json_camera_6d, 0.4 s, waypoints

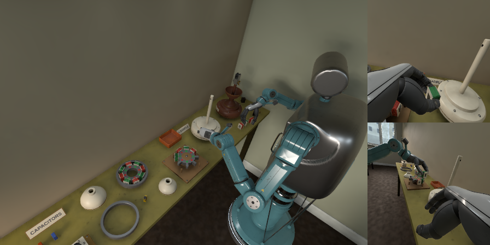R 412 -3 1319, -16 97 17, -98 -13 -17, 41, tips 15 19 124, 21 75 125, 4 74 125. L 137 55 1192, 20 3 98, 94 26 -20, 25, tips 16 -25 124, 21 -65 125, 4 -66 125. Base. Camera 1733, 8 -75 -65
{"right": {"position": [0.412, -0.003, 1.319], "rotation": [0.147, 0.190, -0.971, -0.977, -0.127, -0.172], "gripper": 0.041, "thumb": [0.015, 0.019, 0.124], "index": [0.021, 0.075, 0.125], "middle": [0.004, 0.074, 0.125]}, "left": {"position": [0.137, 0.055, 1.192], "rotation": [0.264, -0.964, -0.027, 0.944, 0.264, -0.200], "gripper": 0.025, "thumb": [0.016, -0.025, 0.124], "index": [0.021, -0.065, 0.125], "middle": [0.004, -0.066, 0.125]}, "base": [0.000, 0.000, 0.000]}

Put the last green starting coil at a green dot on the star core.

{"right": {"position": [0.470, -0.076, 1.446], "rotation": [-0.126, 0.029, -0.992, -0.904, -0.415, 0.102], "gripper": 0.041, "thumb": [0.015, 0.019, 0.124], "index": [0.021, 0.075, 0.125], "middle": [0.004, 0.074, 0.125]}, "left": {"position": [0.094, 0.163, 1.079], "rotation": [0.132, -0.991, -0.003, 0.990, 0.132, -0.058], "gripper": 0.011, "thumb": [0.018, -0.048, 0.117], "index": [0.021, -0.050, 0.120], "middle": [0.004, -0.058, 0.122]}, "base": [0.000, 0.000, 0.000]}
